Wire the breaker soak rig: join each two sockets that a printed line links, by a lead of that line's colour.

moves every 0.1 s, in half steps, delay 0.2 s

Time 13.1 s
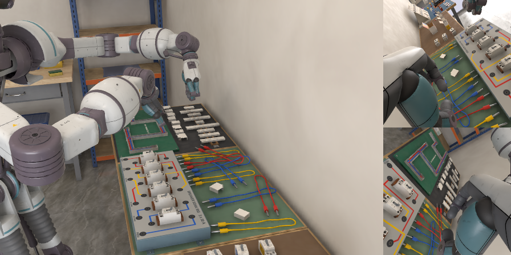C523 R469640602543589515479493598011t524535633i526580635m508554592e407606469 L495641668501600497475503597008t524462633i526421635m508446593e395597751

hold
hold
hold
R502504500 L502504500500502500500
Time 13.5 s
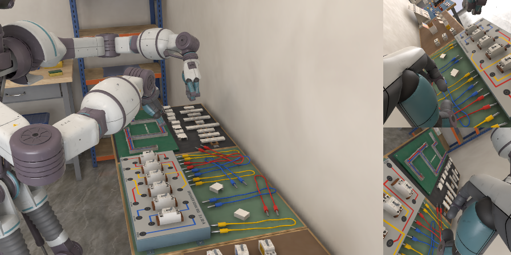C523 R469640602543589515479493598011t524535633i526580635m508554592e407606469 L495641669501600497475503597008t524462633i526421635m508446593e395597751

R520530502 L516522498499510494500
R541558506 L530544497499520488500
R555578509502500502500 L538554498497526486500
R561584508 L538548500496530484500
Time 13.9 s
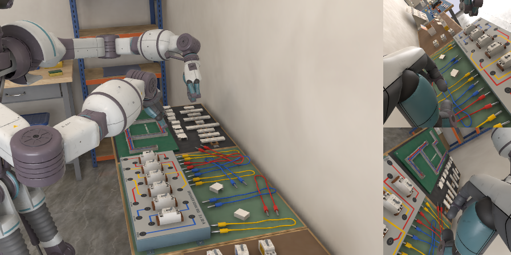C523 R473646603543589515479493598011t524535633i526580635m508554592e408609471 L498646668505600496483505598008t524462633i526421635m508446593e397600749

R553576505 L532542499498530484500
R539556504e506522521 L526540497498530484500
R518528502 L524538498498532482500
R504508500 L524538500498532482500
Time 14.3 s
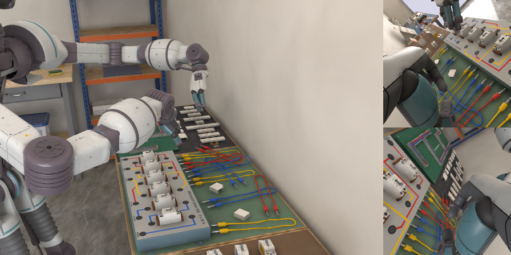C523 R485662604542589516479492598011t524535633i526580635m508554592e410617477 L506656668515599491506508599008t524462633i526421635m508446593e403608744

L524540500498530484500
L526540499496530484500
L528538501496530484500
L526538501498530484500e527520471
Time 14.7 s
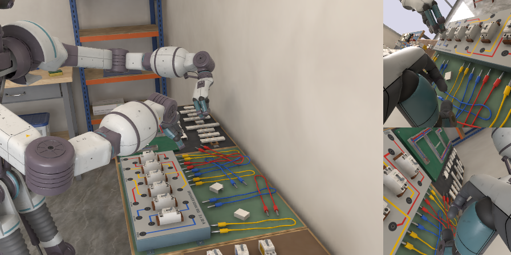C523 R485663604543589516480493598011t524535633i526580635m508554592e410618478 L512664667524596484531508595008t524462633i526421635m508446593e408615738

L526540499498530484500e527520471
L528542499498530484500e529524467
L528554499498530484500e528528463
L530556499498528484500
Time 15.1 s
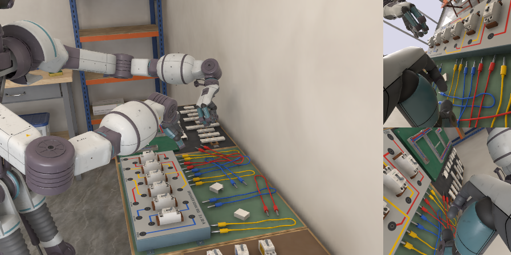C523 R485664604543589516480493598011t524535633i526580635m508554592e410618478 L518674667530592475553506585008t524462633i526421635m508446593e414621731

L522574500501522488500
L514590501501514492500
L508580501501506494500
L502560502
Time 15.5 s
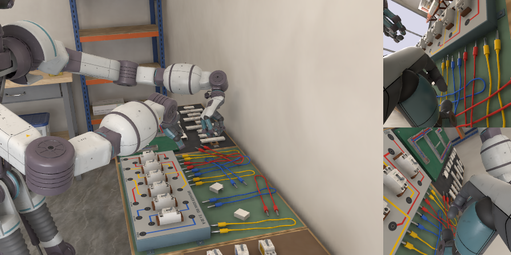C523 R485664604543589516480492598011t524535633i526580635m508554592e410618478 L523689666534588468567502574008t524462633i526421635m508446593e419628723

L498532500
L498512500
R500500500
hold
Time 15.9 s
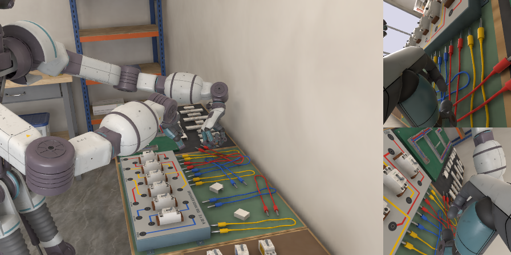C523 R485663604543589516480493598011t524535633i526580635m508554592e410618478 L524697667535588468568500574008t524462633i526421635m508446593e419631720

L498504500
L496522504
L497540506e501508494
L496548504e503510490
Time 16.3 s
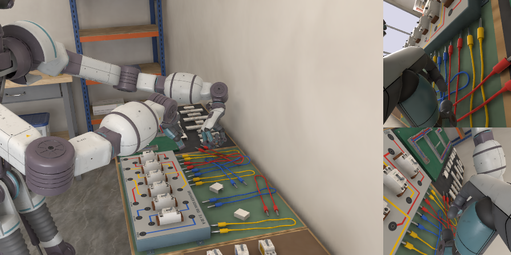C523 R485663604543589516480492598011t524535633i526580635m508554592e410618478 L523699667535588468567500574008t524462633i526421635m508446593e419632720

L498542502500500500500e503512488
L498532502e503512490
L498522502
L500510500500500500500
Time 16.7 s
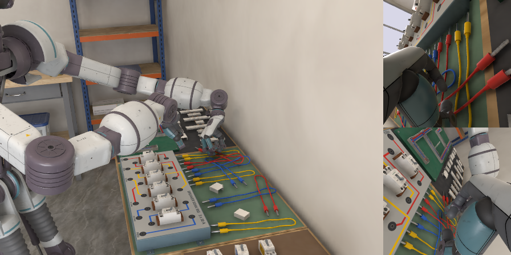C523 R485663604543589516480492598011t524535633i526580635m508554592e410617478 L523709668534588468568500574008t524462633i526421635m508446593e419634718

hold
hold
hold
L500500500
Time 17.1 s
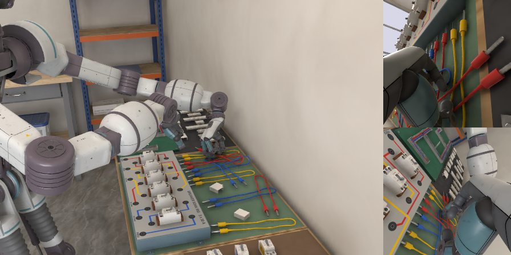C523 R485663604543589516480493598011t524535633i526580635m508554592e410617478 L523710668534588468568500574008t524462633i526421635m508446593e419635717

hold
hold
hold
Lt500496500i500502500
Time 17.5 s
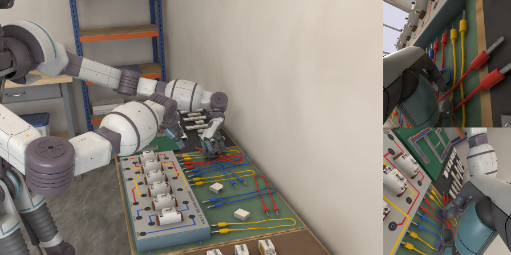C523 R485663604543589516480492598011t524535633i526580635m508554592e410618478 L523710668534588468568500574008t524462633i526421635m508446593e419635717

Lt500493500i500505500
Lt500494500
Li501505500
Lt500498500i501505500
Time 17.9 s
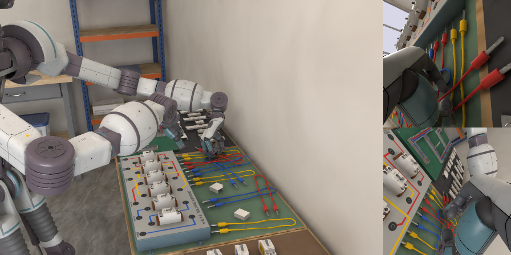C523 R485663604543589516480493598011t524535633i526580635m508554592e410618478 L523710668534588468568500574001t524457633i527425635m508446593e419635717

Lt500498500i501505500
Lt500497500i500505500
Lt500497500i500505500
Lt500496500i500505500
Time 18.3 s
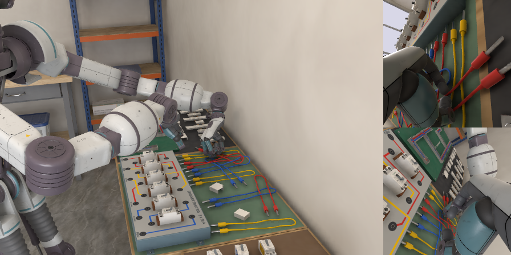C523 R485663604543589516480493598011t524535633i526580635m508554592e410618478 L523710668534588468568500574000t524454633i528431635m508446593e419635717

Lt500496500i501505500
Lt500495500i501505499
Lt500497498i501503498
Lt501488493i502511493m500500497
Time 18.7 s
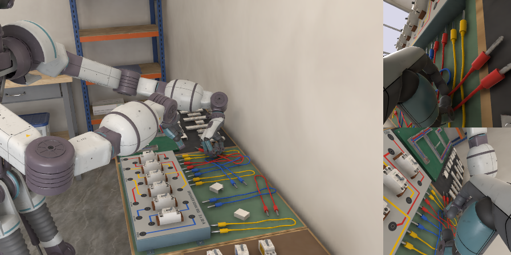C523 R485663604543589516480493598011t524535633i526580635m508554592e410618478 L523710668534588468567500574000t525453635i528434637m508446593e419635717

Lt503480488i504519487m500501496
Lt503476485i505522484
Lt503477486m500500496
Li505521485m500500496
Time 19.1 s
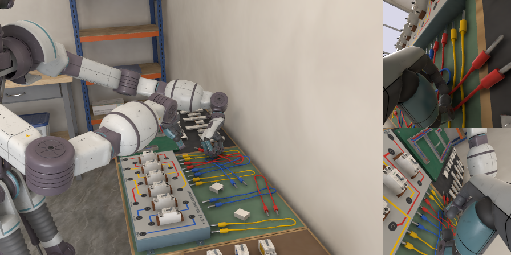C523 R485663604543589516480492598011t524535633i526580635m508554592e410618478 L523710668534588468568500574000t525451633i528435635m508446589e419635717

Lm500500496
Lm500500496
Lm500500496
Lm500500496
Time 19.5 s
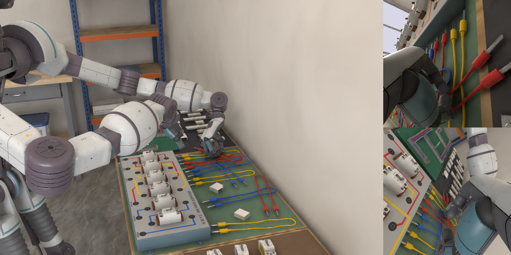C523 R485663604543589516480493598011t524535633i526580635m508554592e410618478 L523710668534588468568500574000t525451633i528435635m508446585e419635717

Lm500500496
Lm500499497
L500490500
L500476500m500498499
